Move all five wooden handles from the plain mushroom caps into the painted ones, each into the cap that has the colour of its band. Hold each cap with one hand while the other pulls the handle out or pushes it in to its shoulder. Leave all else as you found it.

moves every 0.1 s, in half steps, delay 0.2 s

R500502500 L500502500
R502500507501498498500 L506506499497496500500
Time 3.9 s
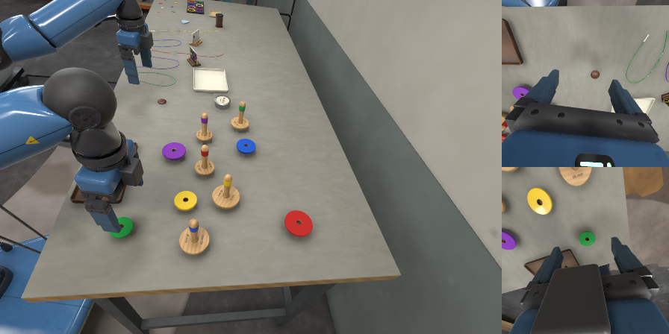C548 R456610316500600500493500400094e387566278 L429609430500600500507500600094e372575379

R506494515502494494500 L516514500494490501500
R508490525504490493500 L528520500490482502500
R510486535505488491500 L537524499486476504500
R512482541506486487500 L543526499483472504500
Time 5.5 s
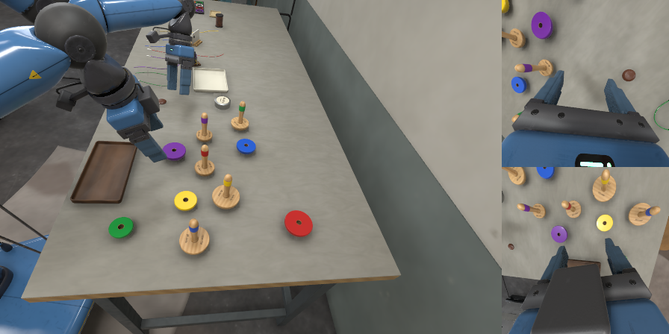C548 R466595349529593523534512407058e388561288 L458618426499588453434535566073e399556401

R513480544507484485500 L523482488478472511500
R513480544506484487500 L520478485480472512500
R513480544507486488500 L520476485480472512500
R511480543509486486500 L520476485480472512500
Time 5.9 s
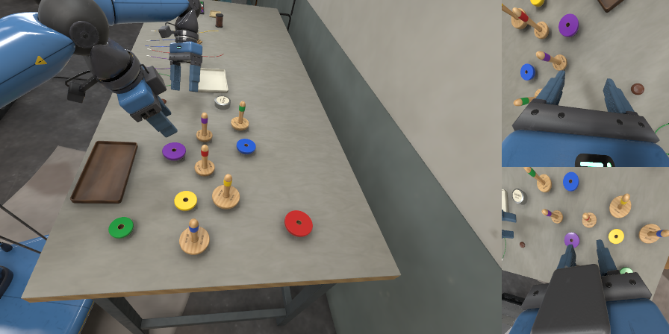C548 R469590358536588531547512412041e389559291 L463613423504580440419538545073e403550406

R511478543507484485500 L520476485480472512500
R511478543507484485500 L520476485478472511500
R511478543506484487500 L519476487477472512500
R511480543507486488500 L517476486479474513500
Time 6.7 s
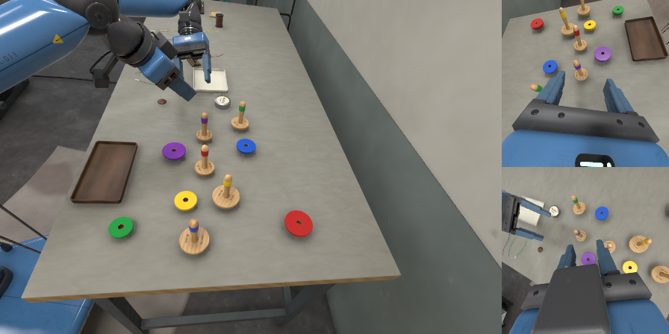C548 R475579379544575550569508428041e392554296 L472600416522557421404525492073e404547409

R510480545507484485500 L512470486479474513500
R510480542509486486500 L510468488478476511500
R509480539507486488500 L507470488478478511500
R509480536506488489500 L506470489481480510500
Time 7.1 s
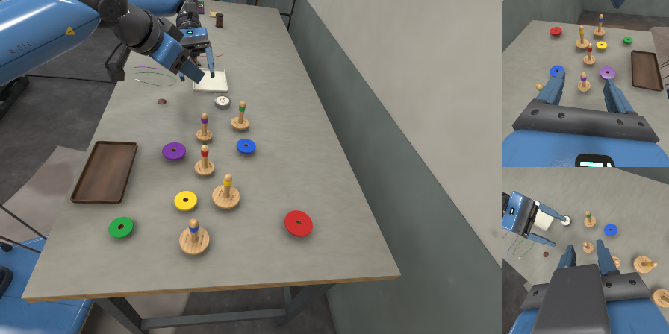C548 R477575388545568558576504436041e394551300 L475594414531548418405514473073e400552407

R507486529505490491500 L503474490484482510500
R506488524504492493500 L501478493488486508500
R503492518502492494500 L499482494489490507500
R503494513 L501490496492494504500
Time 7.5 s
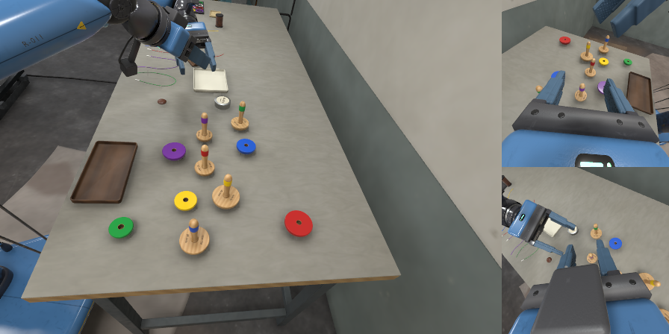C548 R479571395544563564582501442041e396547302 L476588412539541417409503459073e396556404

R502500504501498498500
R500502500501500498500 L500502500
hold
hold
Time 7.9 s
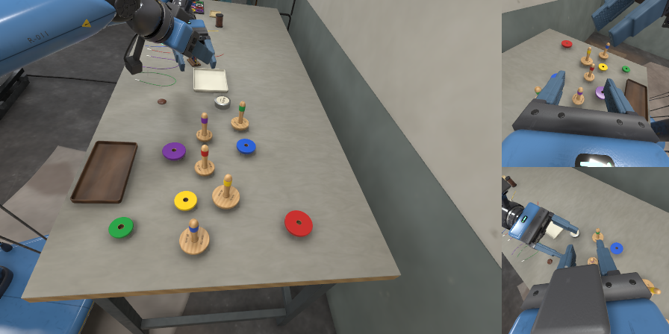C548 R479571396544562565583500444041e396546303 L476586411540539417410500456073e396557404

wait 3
R500504500 L500504500
hold
hold
R498500499 L500500500
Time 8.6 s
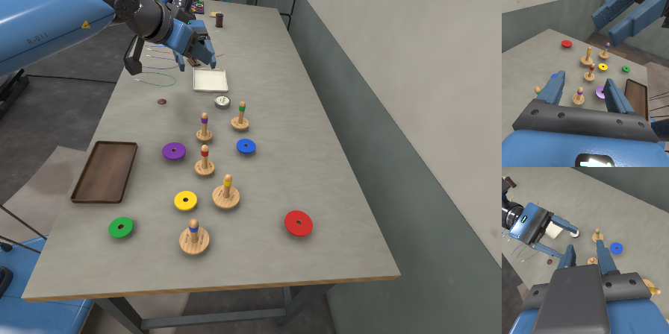C548 R479571396544562565583500444041e396546303 L476587411540539417410500456073e396557404

R498492499 L498494499502496501500
R498486499 L497484497503494503500
R498476499 L495476496504492501500
R498468499 L495470496504490501500
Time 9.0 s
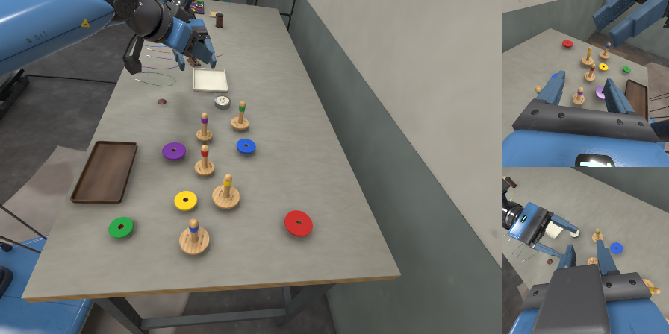C548 R479569396544562565583500444041e396546303 L476585411542540418411499454073e394558402

R498462499 L494466495503488503500
R498462499 L494462495505488504500
R501464498 L494464495505490504500
R501468498 L497468495504490501500
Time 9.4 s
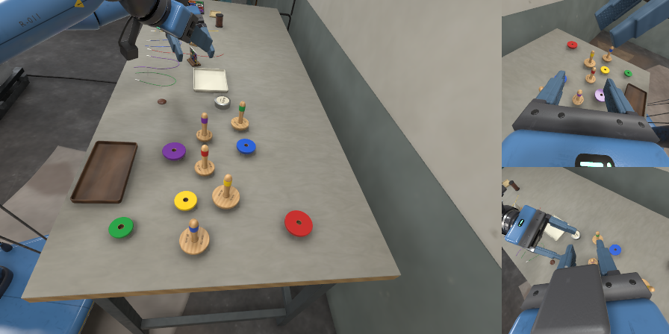C548 R479560396544562565583500444041e397545304 L474576410548545425416500446073e390563399

R500474500 L498476496503492500500
R498482499 L497482497502494501500
R498490499 L498492499
R500498500
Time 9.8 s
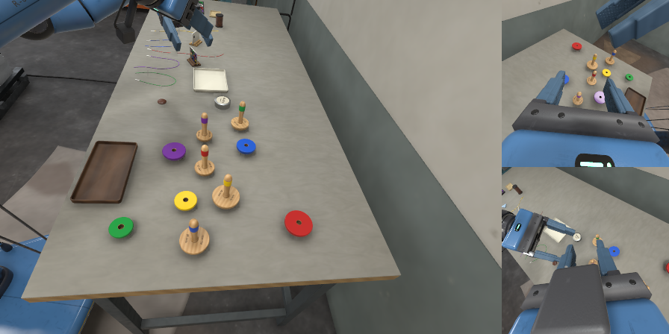C548 R479555396544562565583500444041e398543304 L474571409552547429419500441073e388564397

L500502500500500500500
hold
hold
R498508499 L498506499
R498516499e500514500 L498516499e500514500
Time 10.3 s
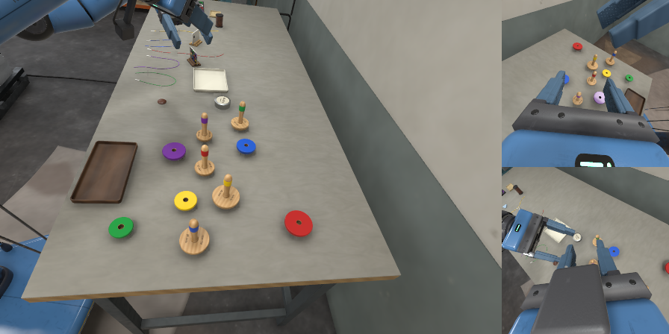C548 R479554396544562565583500444041e398543305 L474571409552547429419500441073e388564397

R500528500e502528501 L500528500e502528501
R502538501e502538501 L500538500e502538501
R502546501e500542500 L502544501e500540500
R500552500e498544499 L500554500e498542499
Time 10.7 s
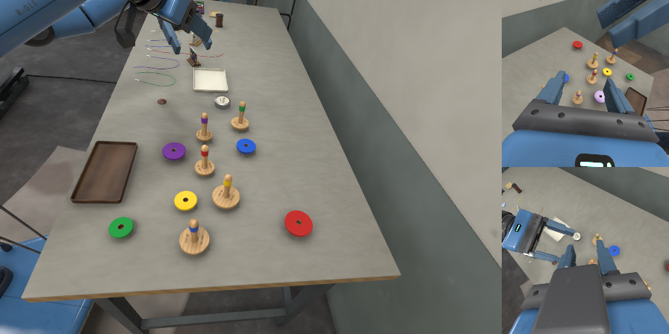C548 R479560396544562565583500444041e398548304 L474576409552547429419500441073e388570397

R498550499e498542499 L500552500e498542499
R498544499e500542500 L498544499e500540500
R498542499e500540500 L498540499e502540501
R500542500e500540500 L500542500e500540500
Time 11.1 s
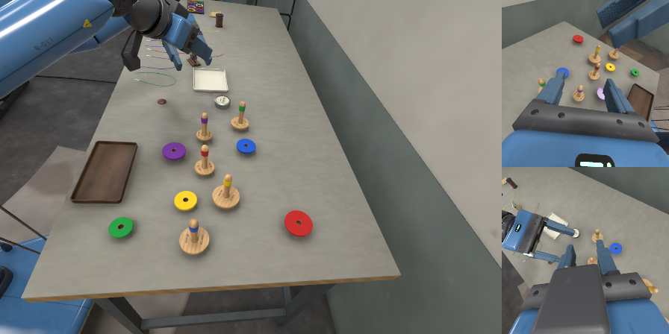C548 R479571396544562565583500444041e398558304 L474587409552547429419500441073e388579396

R500544500e500540500 L500544500e500540500
R500540500e500538500 L500540500e502540501
R500542500e500540500 L500542500e500540500
R500542500e500540500 L500542500e500540500
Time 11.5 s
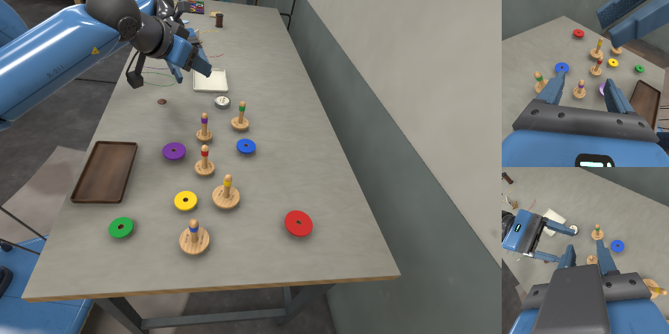C548 R479580396544562565583500444041e398567304 L474596409552547429419500441073e388588396

R498540499e500540500 L500540500e500540500
R498540499e500540500 L500540500e500540500
R500542500e500540500 L500542500e500540500
R500544500e500540500 L498544499e500540500
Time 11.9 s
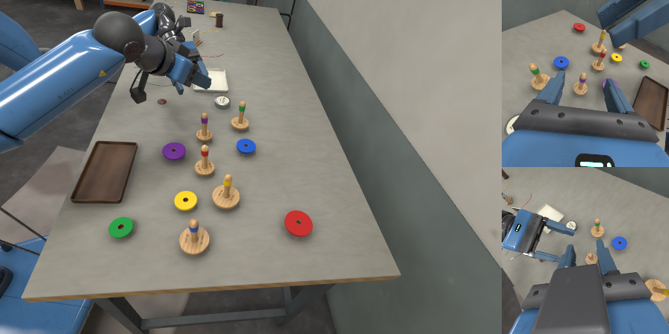C548 R479588396544562565583500444041e398576304 L474605409552547429419500441073e388597396

R500542500e500538500 L498542499e500540500
R500540500e500538500 L500540500e500540500
R500540500e502540501 L500540500e502540501
R500542500e500542500 L500542500e502542501
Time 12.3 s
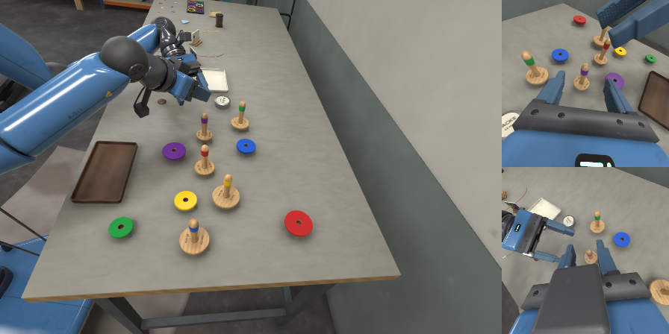C548 R479597396544562565583500444041e398585304 L474614409552547429419500441073e388606396

R500540500e502540501 L500540500e502542501
R500530500e502536501 L500532500e503538503
R498520499e502524501 L500520500e502526501
hold
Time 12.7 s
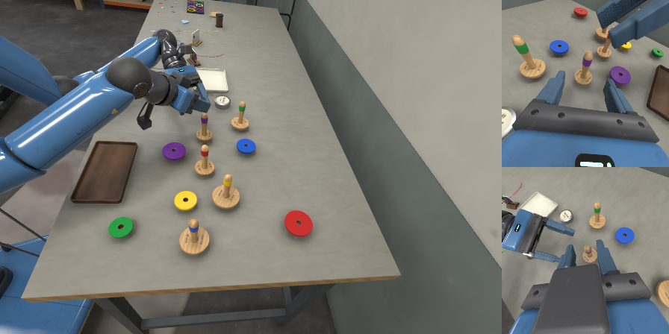C548 R479605396544562565583500444041e398594304 L474622409552547429419500441073e388615397

hold
hold
hold
hold
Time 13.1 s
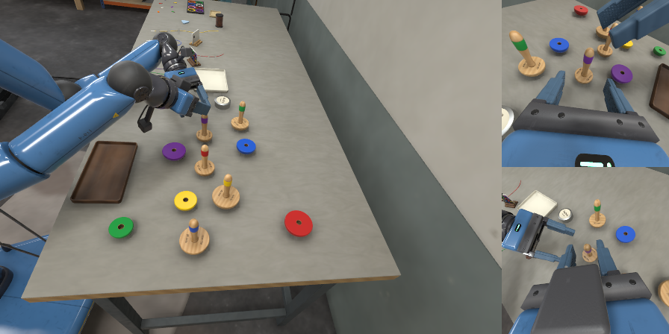C548 R479606395544562565583500444041e398595304 L474622409552547429419500441073e388616397

R505514507 L510514485
R508526515 L521524468
R512534517 L528532461
R512538517 L529536462
R508540515 L525538466
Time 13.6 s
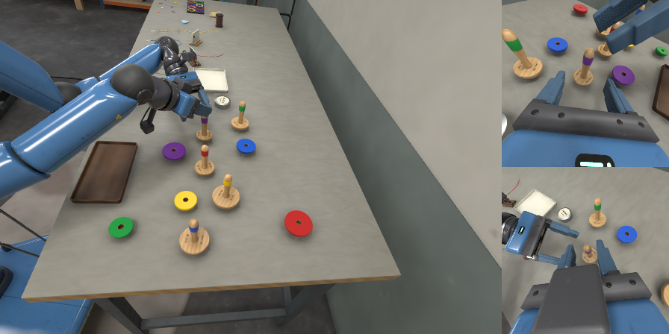C548 R480610398544562565583500444041e399593306 L477625405552547429419500441073e389617394

R505538512 L519536474
R504532508 L513530482
R502526504 L507524488500500500500
R502516501
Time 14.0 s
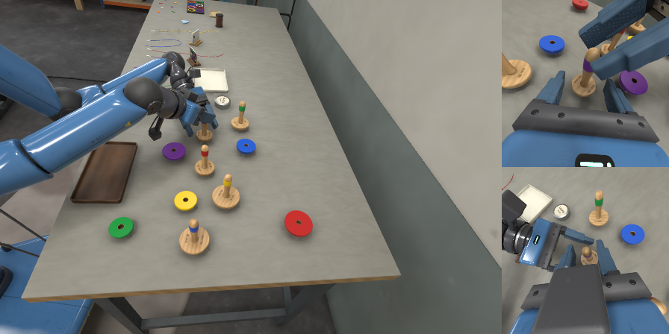C548 R482618401544562565583500444041e400591307 L482633398552547429419500441073e390618391

hold
L500502500
R500502500500500500460 L500502500500500500460
R500502500500500500460 L500502500500500500460
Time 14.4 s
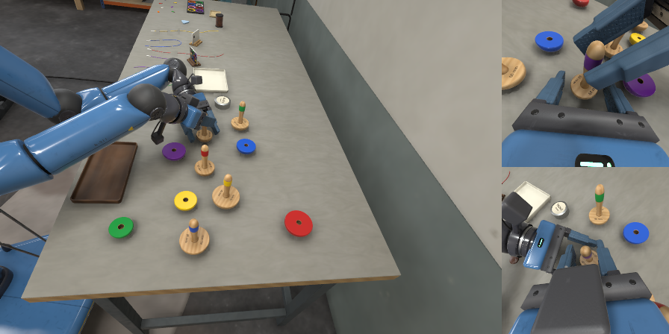C548 R483620401544562565583500444041e400591307 L483635397552547429419500441073e390619390

R500502500500500500460 L498502499500500500460
hold
R498502499500500500474 L500502500500500500460
L500500500500500500490
L500500500500500500490
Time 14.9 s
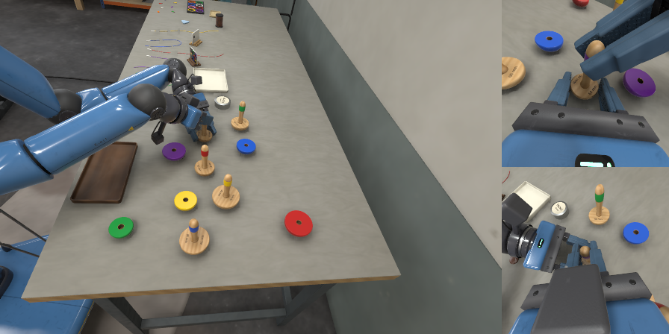C548 R483620401544562565583500444018e400591307 L482635397552547429419500441049e389619390

L500502500500500500490
hold
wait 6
R500498500500492500500 L500504500
R500492503500484500500 L500506500
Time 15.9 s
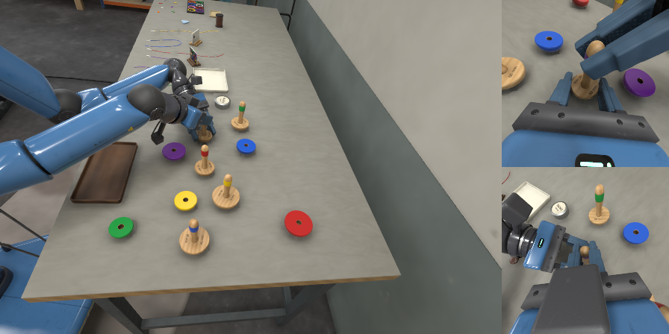C548 R483620401544561565583500444017e400591307 L483635397552547429419500441049e389619390

R500484503500482500500
R499474502501482498500
R498468499 L498506499
R498474499500496500500 L498502499
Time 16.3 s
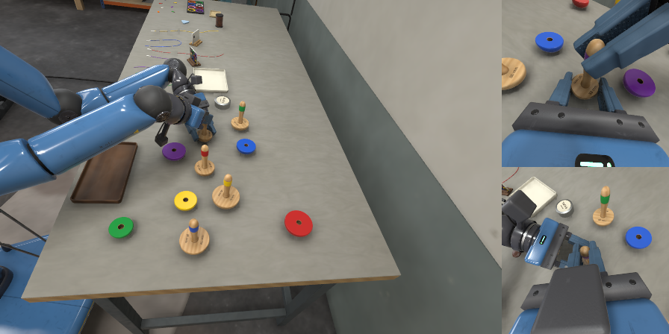C548 R483616402535561571590500456017e403588306 L483635397552547429419500441049e389619390

R497494497
hold
hold
hold
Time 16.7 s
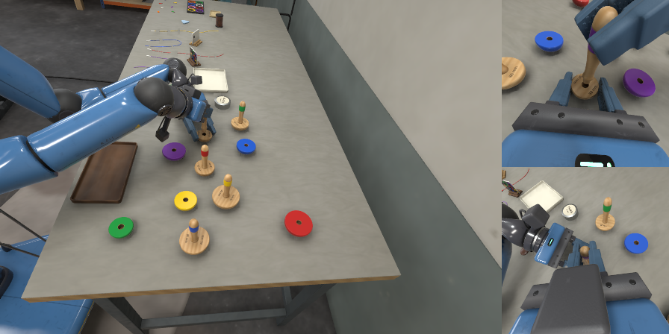C548 R482614401534561571590500457017e403588306 L483635397552547429419500441049e389619390

L500502500500500500525
hold
hold
hold
hold
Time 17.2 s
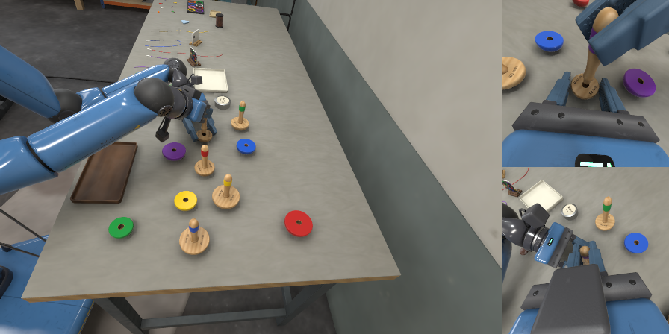C548 R482614401534561571590500457017e403588306 L483635397552547429419500441069e390618390

hold
L500498500
R497494497 L500484497501498498500
R494484492 L498466496
R486476483 L486456491501496498500
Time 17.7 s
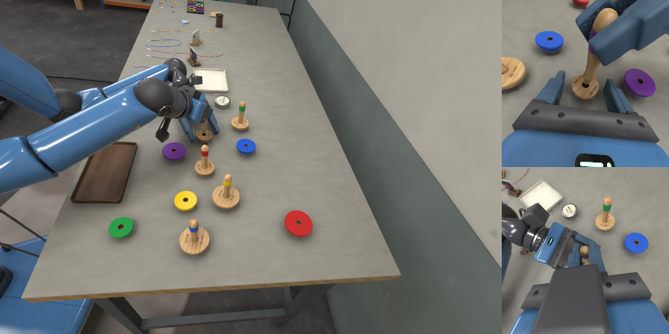C548 R482614401534562571590500457017e403588306 L483635397552547429419500441074e389619390

R478472474 L472454484500494500515
R468478463500498500500 L452466473499492502500
R462486455 L440478466500490503500
R458494450500496500500 L437490463502488501500
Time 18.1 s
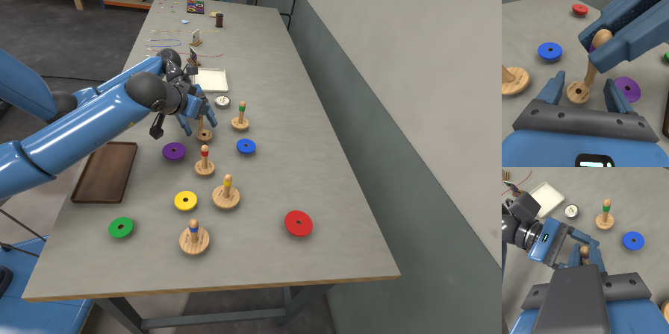C548 R478608397534561571590500457017e400595303 L478625394555547431422501438074e384622386

R460498451 L441498464500488500500
R463502457 L450508466497490500500
R467502462502498501500 L461514472497494500500
R473504470 L469514477498496499500
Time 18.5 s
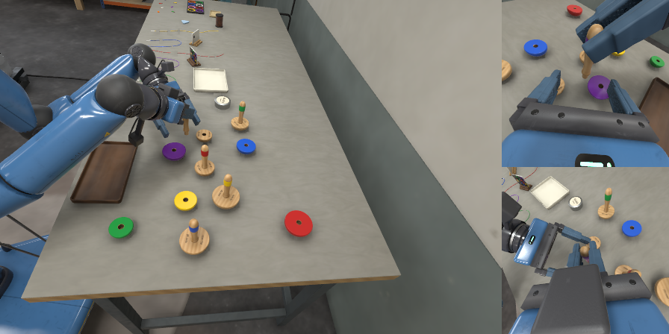C548 R470607386533561572591499458017e394605296 L465623387561548437428500431089e371628376

R481504479499498502500 L478512482498496499500
R492504488 L488508490
R498502496
hold
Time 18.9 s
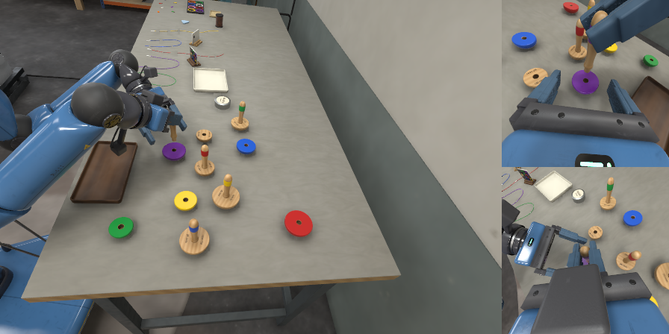C548 R464607380532562572591500459017e391609292 L459625382563547439431500428089e365630371

hold
hold
hold
R500508500501500498500 L512512489
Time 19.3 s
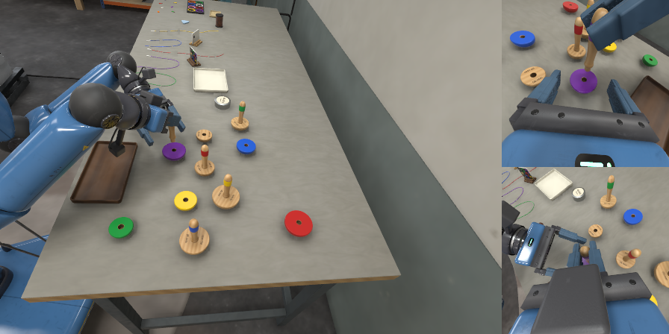C548 R464607380532562572591500460017e391609292 L459625382563547439430500428089e365630371

R500518500503500500500 L524524478
R500526500503500500500 L525532476
R500528500503500500500 L519532480
R499526502 L513528485
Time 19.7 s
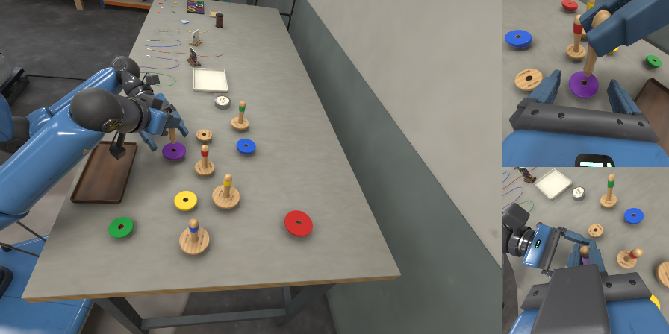C548 R464610380532561573591500460017e390610291 L463629378563547438430500428089e365630370

R498520499501500498500 L508524491
R498514499 L504514495
hold
R500502500
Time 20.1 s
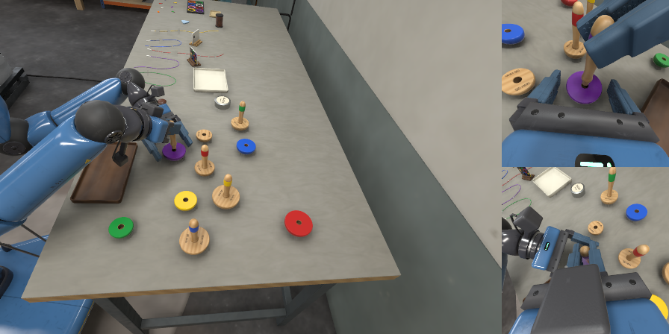C548 R464614380532560573591500460017e389612290 L465634376563547438430500428089e364630369

L500502500500498500460
L499502502500498500460
L500502500500500500460
L500502500
hold
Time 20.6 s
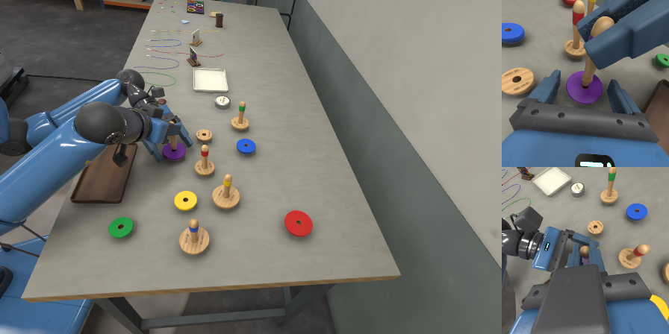C548 R464614380532560573591500460017e389612290 L465634376564547439431500428089e364630369

L500500500500500500460
L500500500500500500490
L500502500500500500490
L500502500500500500490
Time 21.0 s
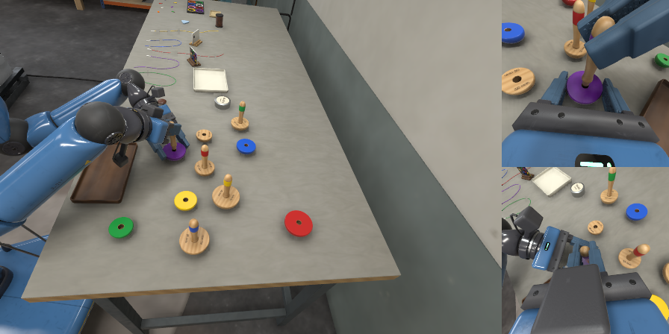C548 R464614380532560573591500460017e389612290 L465634376563547439431500428064e364630369

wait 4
R500506500
R500510500
R500510500500502500500
R500510500500504500500
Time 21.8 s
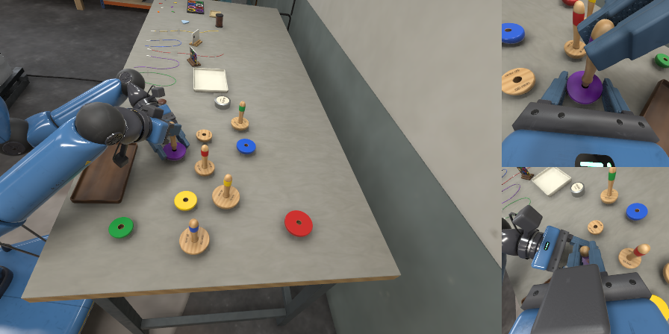C548 R464615380532560573591500460017e389612290 L465634376563547439431500428064e364630369

R500512500500506500500
R498512499500508500500
R498512499500506500500
hold
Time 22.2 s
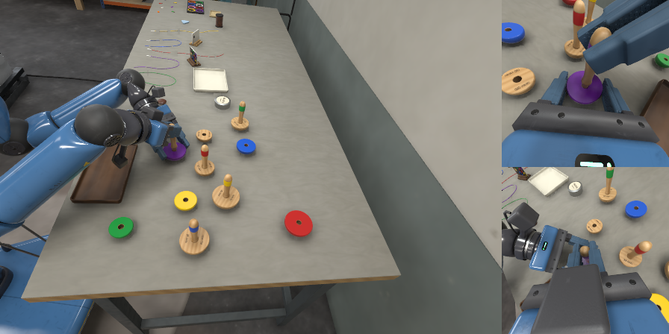C548 R464616380536560572590500455017e387613290 L465634376563547439431500428064e364630369

hold
R500514500499510502500
R500524500499516502500
R497526500499504502500
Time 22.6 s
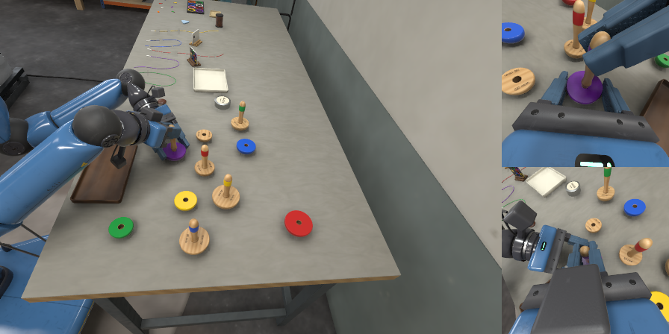C548 R464617380538560571588501452017e386613290 L465634376563547439431500428064e364630369

R497524500499490502500
R497524500497484503500
R497520500497484503500 L500500500
R497518500497496503500
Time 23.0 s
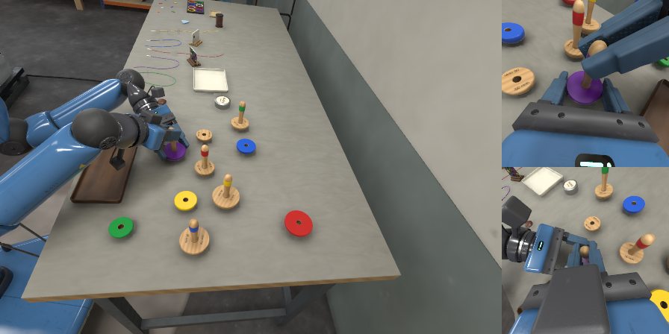C548 R464619380535559572590501456017e386614289 L465634376563548439431500428064e364630369

R498518499497510503500
R498518499496516502500 L500500500498500499500
R498518499499516502500
R498518499499510502500
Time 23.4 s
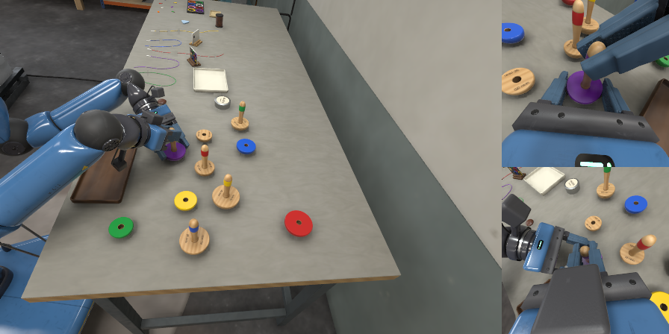C548 R464619380539560570587500451017e386614289 L465634376563547439431500428064e364630369

R500518500497504503500
hold
hold
R500512500
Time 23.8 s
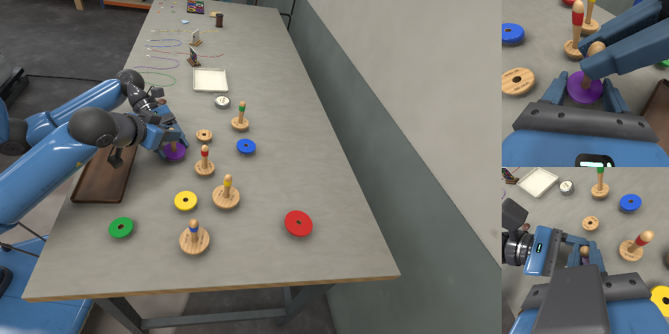C548 R464619380542559569585500447017e385614290 L465634376564547439431500428064e364630369

R500506503499500502500
R500502503500500500500
R500500503
hold
R499500502
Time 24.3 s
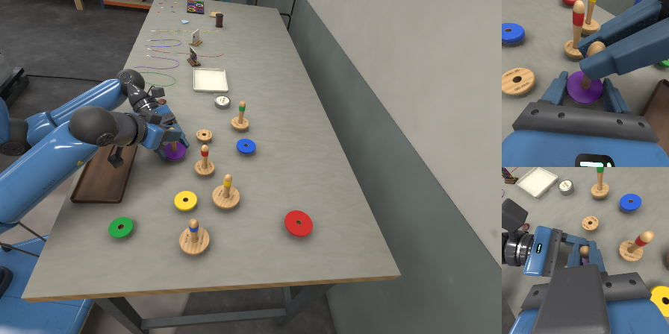C548 R465619380542560568585500447017e385614290 L465634376564547439431500428064e364630369

hold
hold
R500502500502500501525 L498504499500500500525
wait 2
L500502500
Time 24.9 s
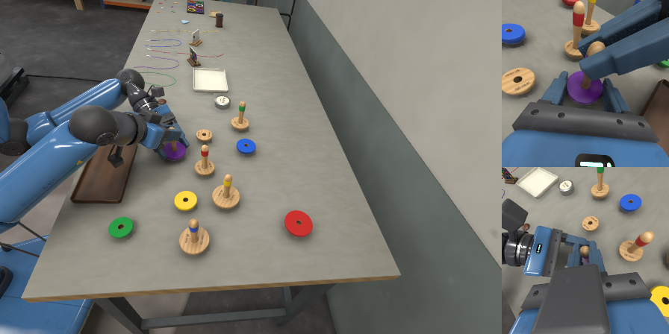C548 R464619380542560568585501447017e385614290 L465634376564547439431500428064e364630369

hold
hold
R498498499 L500500500
R495484491 L500490500
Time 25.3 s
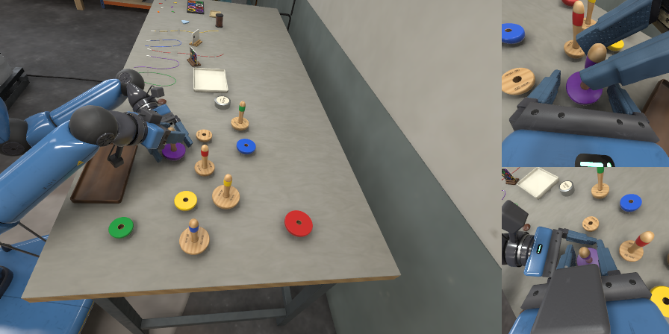C548 R465619380542560569585501447042e385614290 L465634376564547439431500428089e364630369

R490466484 L501476498500502500500
R491446482498502499500 L501454498498506499500
R499430486 L503436500498508499500
R516424490 L510422498500512500500
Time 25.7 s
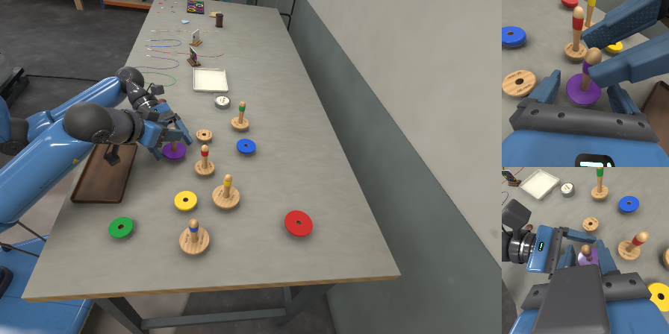C548 R463611377542560568585500447042e385614290 L465628376563546437429500429089e366630371

R536428488 L524412494500518500490
R551440480499502502500 L542424496500526500500
R557458469 L554446501498532499500
R556484464499502502500 L560474506498532499500
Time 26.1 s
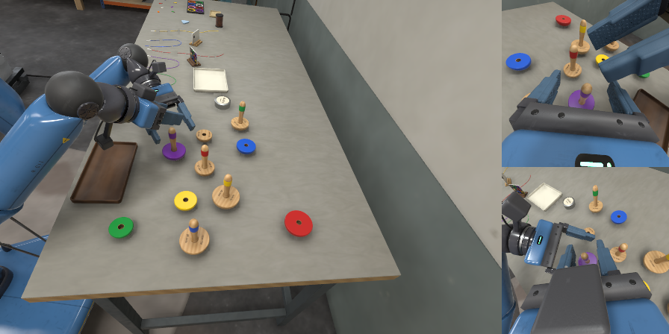C548 R468597375543560568584500446042e394607293 L469612375556546431422500437089e381625380

R549506463 L562502510500530497500
R537522468498502499500 L552526512500526497500
R526534475498502499500 L535542511500522497500
R518544481 L514552509501516498500
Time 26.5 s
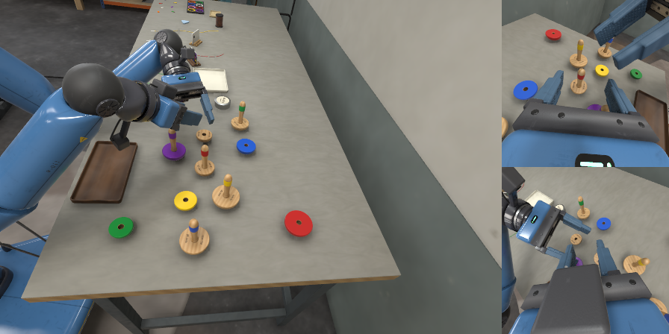C548 R480595366544561566584500445042e399604290 L483609377536545418409501460079e398615388

R513546487 L496554507502514501500
R509542492500502500500 L486548504503510503500
R505532494 L486536501503508503500
R503516497 L492520501
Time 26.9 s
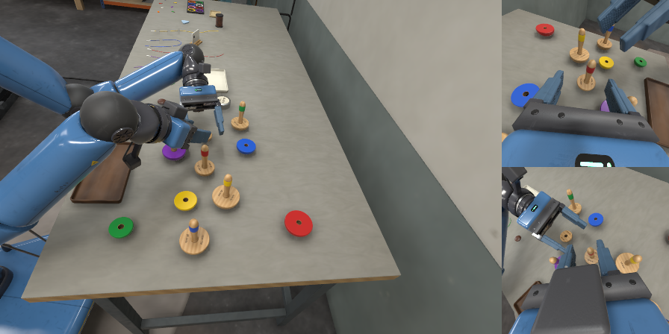C548 R484604363544561566583500444042e398607287 L484620378527546415405500470079e401613389

L497508500
R498502499
hold
hold
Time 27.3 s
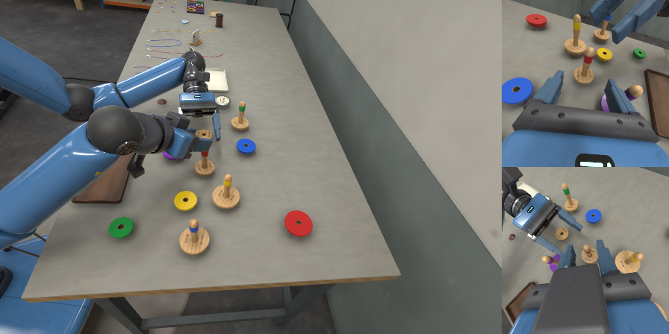C548 R484606363544561566583500444042e398607287 L483622378525546415404500472079e401613389

hold
R504512508 L504510483
R508524515 L509522464
R512532517 L513530453
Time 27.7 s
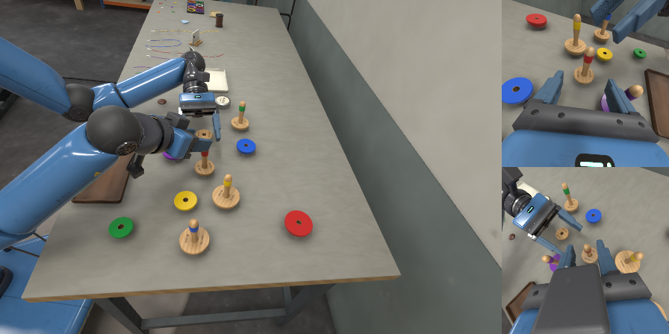C548 R484607363544561566583500444042e398607287 L483623377525546415404500472079e400613389

R510538516 L514536452
R510540513 L513536459502500501500
R507538511499500502500 L508534468
R504532508 L505530478
